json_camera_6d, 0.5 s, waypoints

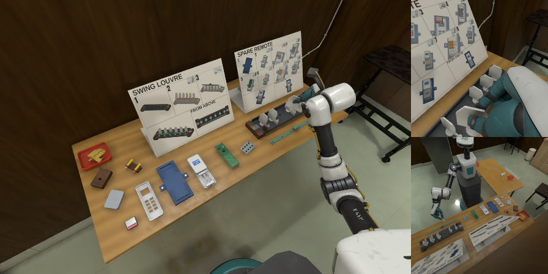R 367 -148 824, -41 22 88, 64 -62 45, 0, tips 16 39 124, 17 52 126, 7 45 63, -10 42 57, -22 41 51. Base. Camera 768, 1 -61 -79
{"arm": {"position": [0.367, -0.148, 0.824], "rotation": [-0.645, -0.755, -0.114, 0.643, -0.618, 0.452], "gripper": 0.000, "thumb": [0.016, 0.039, 0.124], "index": [0.017, 0.052, 0.126], "middle": [0.007, 0.045, 0.063], "ring": [-0.010, 0.042, 0.057], "little": [-0.022, 0.041, 0.051]}, "base": [0.000, 0.000, 0.000]}

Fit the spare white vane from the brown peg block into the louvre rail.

{"arm": {"position": [0.385, -0.158, 0.931], "rotation": [-0.341, -0.940, 0.008, 0.919, -0.331, 0.215], "gripper": 0.000, "thumb": [0.017, 0.048, 0.121], "index": [0.018, 0.044, 0.123], "middle": [0.007, 0.045, 0.063], "ring": [-0.011, 0.042, 0.057], "little": [-0.021, 0.041, 0.052]}, "base": [0.000, 0.000, 0.000]}
